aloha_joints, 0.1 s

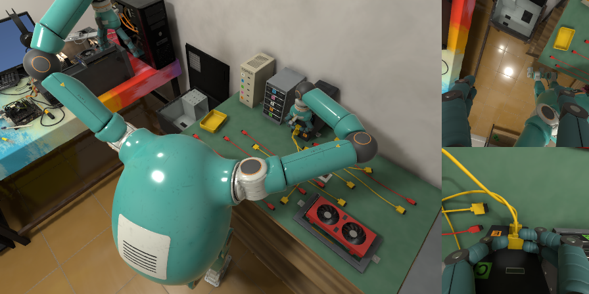R joints 111 86 -78 109 93 -82 -27, 526 -298 867, 13 -3 -99, 24 97 0, 16, tips 0 -18 129, 12 12 129, -12 17 131. L joints 47 146 5 83 -35 115 -77, 329 389 1221, 0 0 -100, 0 -100 0, 126, tips 0 75 145, 12 -74 147, -12 -74 147. Torso joints 360. Base. Camera -296 -333 1722, 55 28 -79, 41 -91 -4
[0.826, 2.556, 0.082, 1.449, -0.617, 2.013, -1.345, 1.00, 0.000, 0.075, 0.145, 0.012, -0.074, 0.147, -0.012, -0.074, 0.147, 1.943, 1.493, -1.362, 1.899, 1.625, -1.427, -0.463, 0.13, 0.000, -0.018, 0.129, 0.012, 0.012, 0.129, -0.012, 0.017, 0.131, 0.360, 0.000, 0.000, 0.000]

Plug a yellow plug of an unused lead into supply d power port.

[0.826, 2.556, 0.082, 1.449, -0.617, 2.013, -1.344, 1.00, 0.000, 0.075, 0.145, 0.012, -0.074, 0.147, -0.012, -0.074, 0.147, 1.943, 1.494, -1.362, 1.901, 1.624, -1.427, -0.462, 0.17, 0.000, -0.021, 0.129, 0.012, 0.015, 0.129, -0.012, 0.020, 0.132, 0.360, 0.000, 0.000, 0.000]
